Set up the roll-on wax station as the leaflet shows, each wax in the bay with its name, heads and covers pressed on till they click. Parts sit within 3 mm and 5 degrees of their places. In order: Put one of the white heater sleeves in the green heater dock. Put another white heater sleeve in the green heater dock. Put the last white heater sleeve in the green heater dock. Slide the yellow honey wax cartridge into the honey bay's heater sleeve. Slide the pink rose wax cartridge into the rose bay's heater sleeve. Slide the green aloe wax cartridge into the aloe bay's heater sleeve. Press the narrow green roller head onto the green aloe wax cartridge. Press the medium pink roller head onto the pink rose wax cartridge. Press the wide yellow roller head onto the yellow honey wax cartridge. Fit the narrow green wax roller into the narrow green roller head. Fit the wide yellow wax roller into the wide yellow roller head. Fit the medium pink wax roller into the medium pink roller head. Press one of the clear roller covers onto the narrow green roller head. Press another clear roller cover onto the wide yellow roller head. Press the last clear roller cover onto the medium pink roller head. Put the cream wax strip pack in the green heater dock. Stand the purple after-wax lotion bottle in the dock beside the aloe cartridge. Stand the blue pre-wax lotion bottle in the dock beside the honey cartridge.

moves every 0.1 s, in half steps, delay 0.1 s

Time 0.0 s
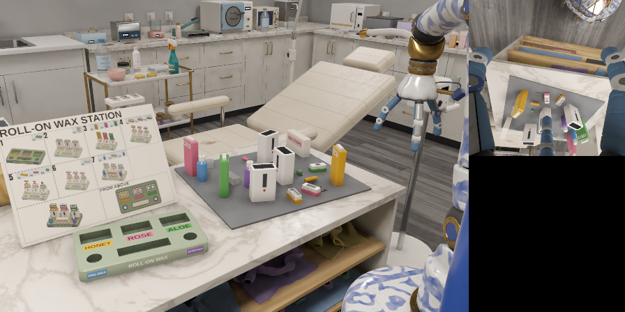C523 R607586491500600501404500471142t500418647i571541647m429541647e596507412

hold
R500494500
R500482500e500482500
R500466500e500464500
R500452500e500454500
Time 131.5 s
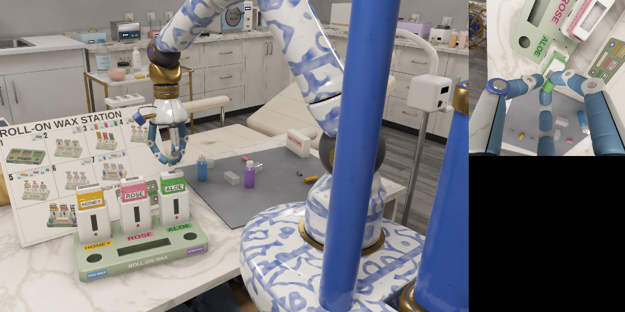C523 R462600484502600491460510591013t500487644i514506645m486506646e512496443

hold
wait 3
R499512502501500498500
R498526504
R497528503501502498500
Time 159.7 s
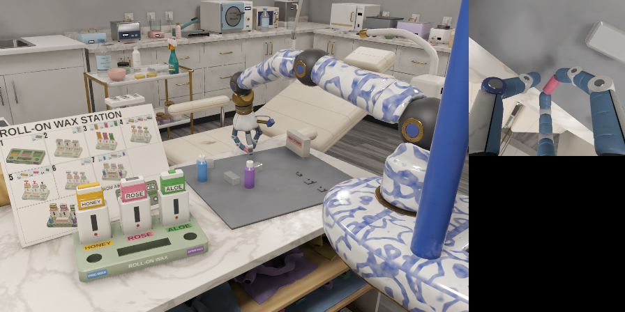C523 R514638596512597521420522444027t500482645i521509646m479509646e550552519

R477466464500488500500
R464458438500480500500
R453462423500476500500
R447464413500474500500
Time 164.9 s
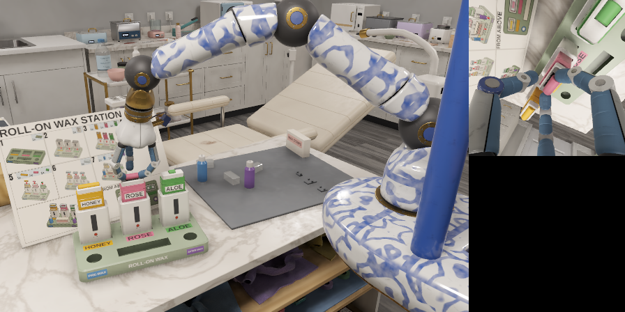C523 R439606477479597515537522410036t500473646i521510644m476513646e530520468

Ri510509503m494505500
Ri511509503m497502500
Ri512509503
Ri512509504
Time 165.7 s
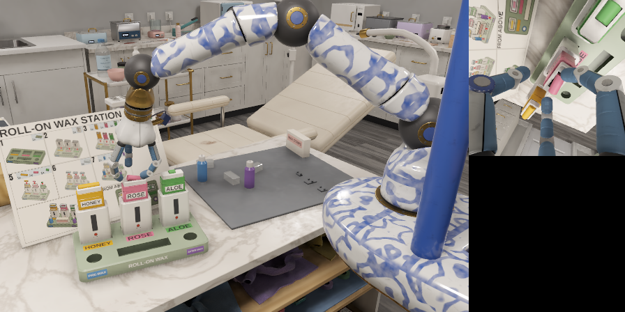C523 R439605477479597515537522410049t500467646i526515645m470517647e530520468

R502492501i514510504
R502474501i515510504
R499454502
R500440500i497498500
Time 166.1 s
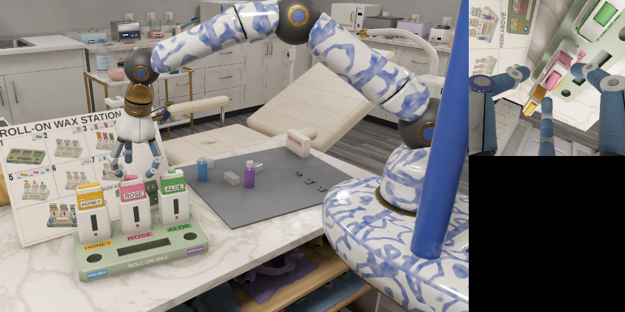C523 R439602477479597515537522410059t500467646i538524649m470517647e530519468

R500444500i491493498
R500460500i490493498
R498480499
R500492500i497498499
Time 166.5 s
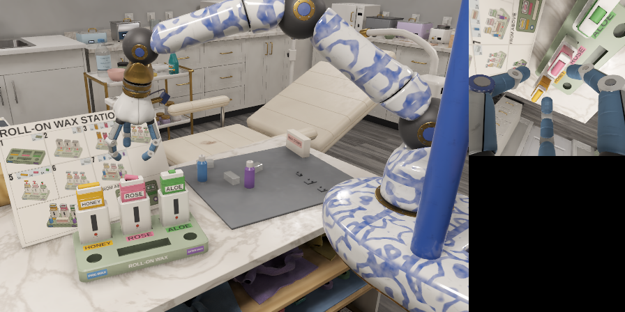C523 R439591477478596515537522410053t500467646i531518647m470517647e533516468

hold
hold
R499538508
R498574514
R499568513
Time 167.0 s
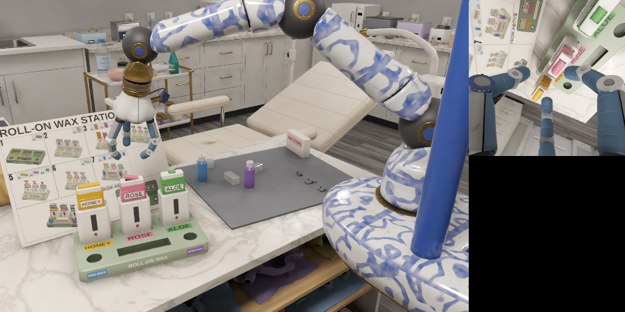C523 R439596478479597515537522410052t500467646i529517646m470517647e531518469

R502534505
R508514501
R509506504
R511502505
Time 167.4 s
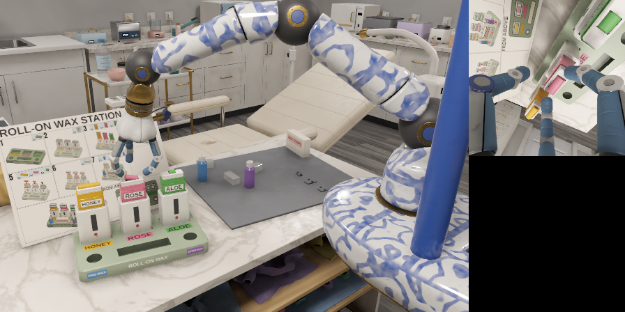C523 R440604479479597515537522410052t500467646i529517646m470517647e531519470

R509500504
R509500504
R507498505
R504490502
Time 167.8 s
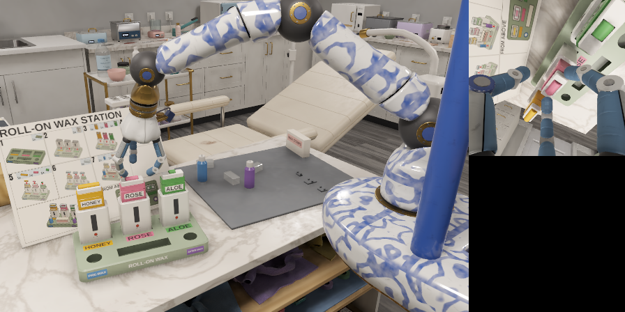C523 R442604480479596515537522410052t500467646i529517646m470517647e532517470

R500476500
R493446497
R487424494
R490444493
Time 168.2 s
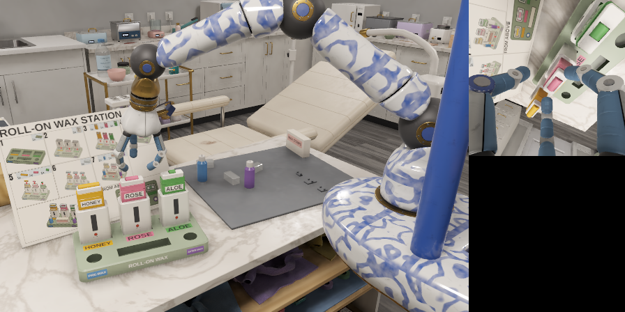C523 R441596480478596515537523410052t500467646i529517646m470517647e533515469

R496478498
hold
hold
R515508520501506498500
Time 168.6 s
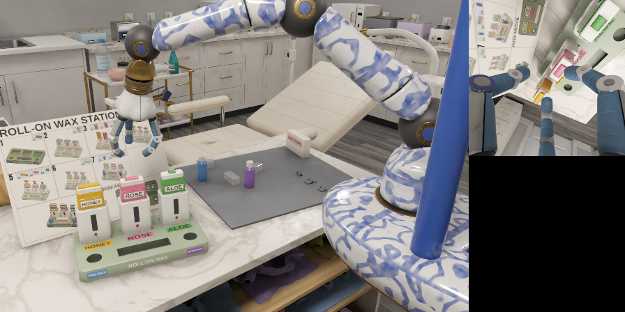C523 R440591480479596515537522410052t500467646i529517646m470517647e533515469

R534516541499514497500
R551522562497522497500
R560524572495528496500
R564526578495530496500
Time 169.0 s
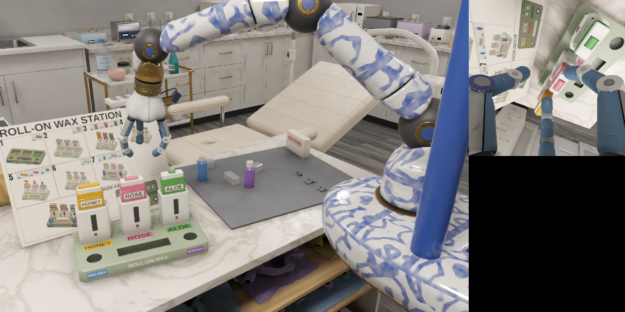C523 R448595489482597516526521406052t500467646i529517646m470517647e538512474

R565528581495530496500
R567528582494530493500
R566528579494530493500e519494526
R565528581495530496500e519496526
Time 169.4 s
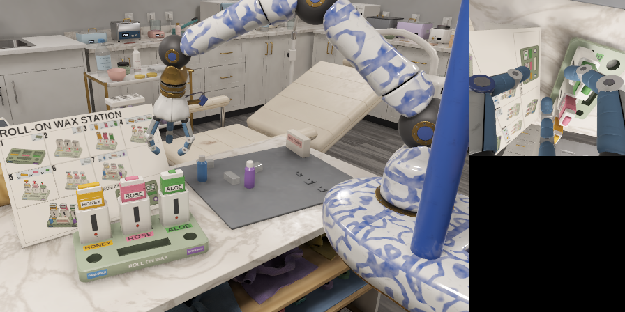C523 R460600504488598516508517402052t500467646i529517646m470517647e542510479

R566528579495530498500e519498530
R567528582495530498500
R567528582495530496500
R567528580493530495500
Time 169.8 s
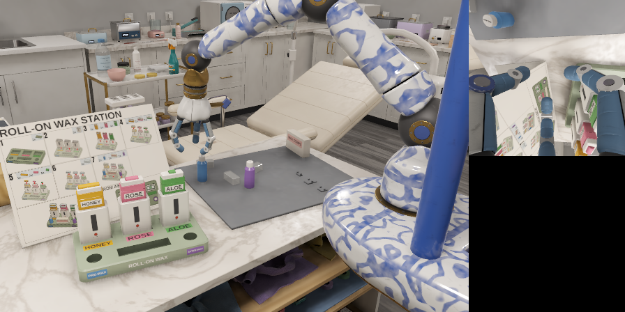C523 R474606521493599514487513402052t500467646i529517646m470517647e546509485

R566528579493530497500
R567528582495530498500
R567530582495530498500
R567528582494530499500
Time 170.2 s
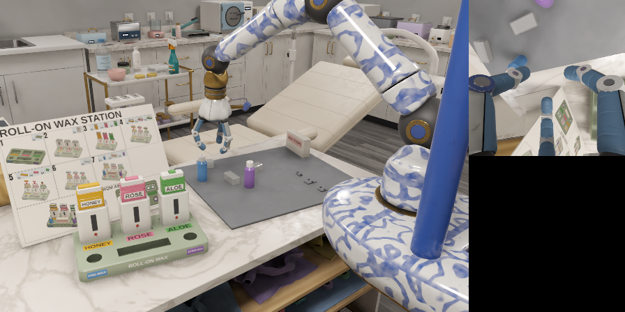C523 R488612538498599510466509406052t500467646i529517646m470517647e550512493

R565528581494530499500
R566528579496528500500
R566530579496528500500
R566532579496530500500
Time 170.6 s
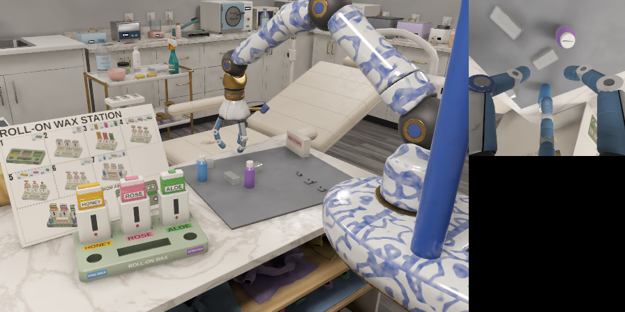C523 R504619557500600505445505417052t500467646i529517646m470517647e556518506

R564538578495530502500
R557550569495526502500
R549560559496520500500
R531560538498514499500
